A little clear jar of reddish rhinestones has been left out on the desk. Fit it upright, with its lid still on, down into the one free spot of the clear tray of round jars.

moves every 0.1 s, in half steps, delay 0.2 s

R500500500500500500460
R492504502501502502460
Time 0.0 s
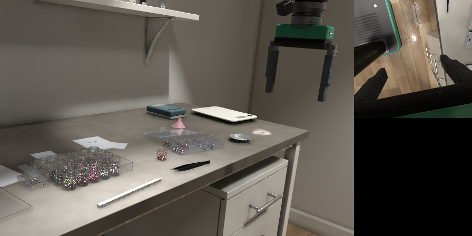C513 R567531439500600500423500564110e596432357

R479510503502504504460
R457522507504510509500
R433536511506516517500
R417544512504520522460
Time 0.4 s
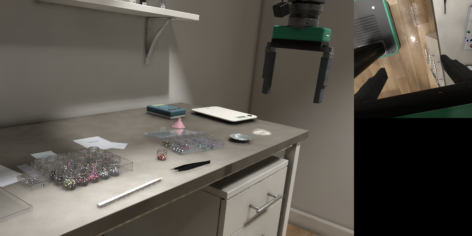C513 R564532440498600501425498566110e596433357

R408544511504522527460
R408542511500522529460
R413540511496522530464
R417538512494522529500
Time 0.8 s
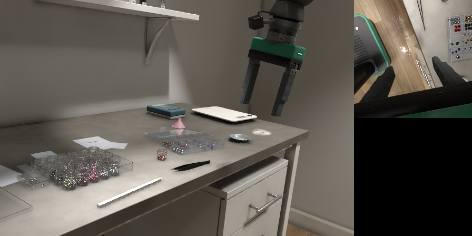C513 R546541442483598505437486576074e593435362

R418534509492522530500
R420530508490522531500
R425528510489522529500
R429526508487520528500
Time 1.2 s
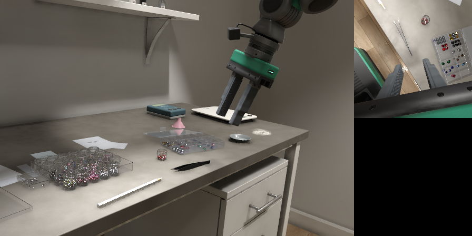C513 R529549444465594503453480586042e590439370

R431524508484520527500
R433524509481520526500
R435522508481518526500
R437520507479518527500
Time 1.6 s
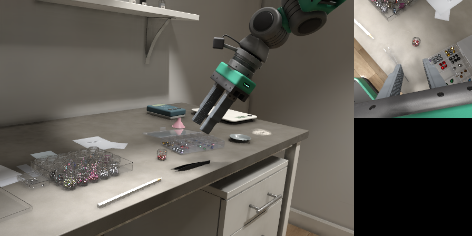C513 R514555445449586499470483594042e587446379

R437518507479518525500
R445516505480516523500
R456512505484514518500
R473508504490508511500
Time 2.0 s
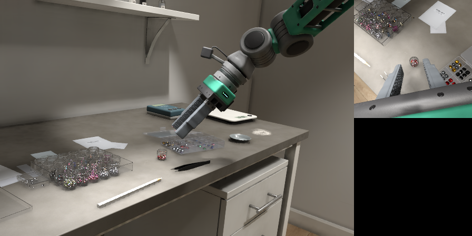C513 R501559446435576494484494599042e584454388

R487502501496504506500
hold
hold
R500502500500500500493
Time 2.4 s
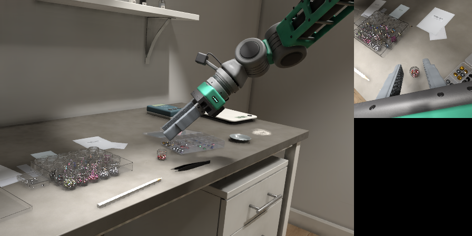C513 R496560447430571493490500599042e582459392

R495510498
R488518497
R484532494
R484542494
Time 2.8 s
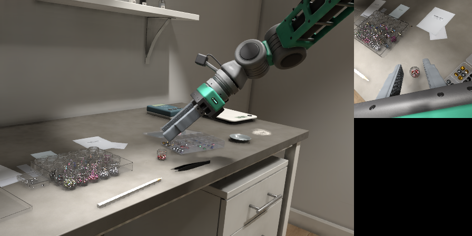C513 R495562446430571493490500599042e582460392

R489536496
R496522500
R500510500
hold
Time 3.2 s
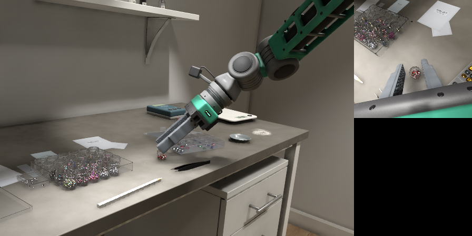C513 R492569445430571493490500599035e579464394

hold
R500498500500500500485
hold
R500500500
hold
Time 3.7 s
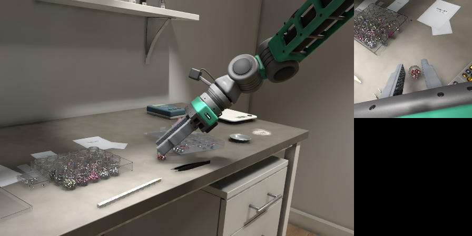C513 R492570445430571493490500599035e579465394

hold
hold
hold
hold
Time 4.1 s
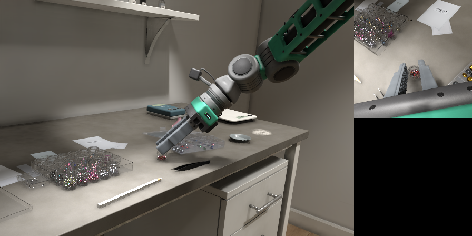C513 R492570445430571493490500599024e579465394

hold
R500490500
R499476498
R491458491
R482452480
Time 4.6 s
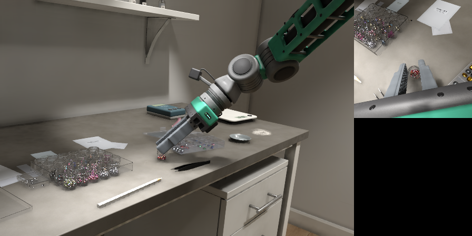C513 R492569445430571493490500600024e579464394

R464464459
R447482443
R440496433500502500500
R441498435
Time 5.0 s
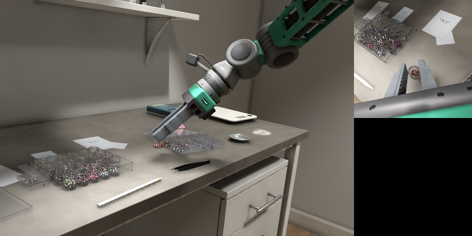C513 R488561441430571493490500600025e578458389

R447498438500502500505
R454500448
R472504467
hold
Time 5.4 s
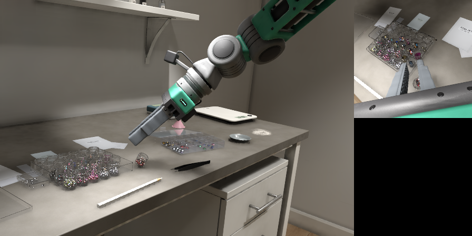C513 R476560427430571494491500600020e573454382

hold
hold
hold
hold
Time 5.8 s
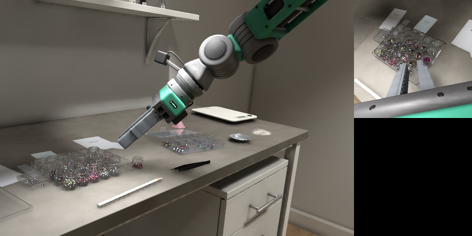C513 R473561423430571494492500600020e571454380

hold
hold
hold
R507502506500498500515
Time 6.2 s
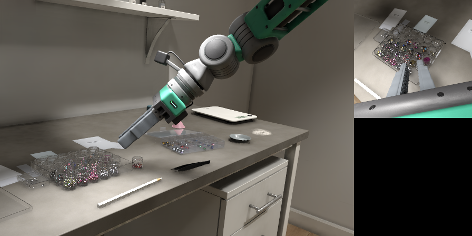C513 R473561423430571494492500600020e571454380

R515506513500494500500
R526516523500490500500
R530524528500488500500
R525530521500488500500
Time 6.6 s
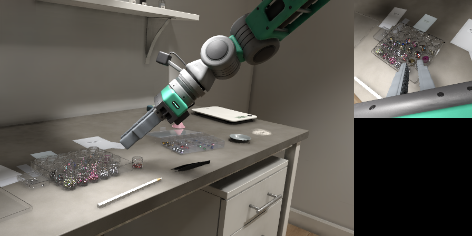C513 R474561424430571493490500599020e572455381

R514534511500490500500
R503528503500492500500
R500520500
hold
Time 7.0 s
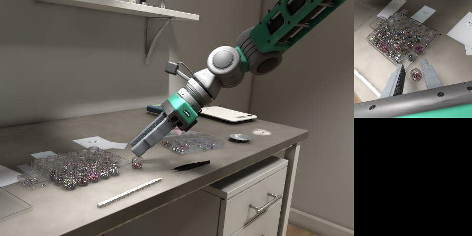C513 R479567428431571487481500598035e572461388

R502504499
hold
R500500500498500501482
hold
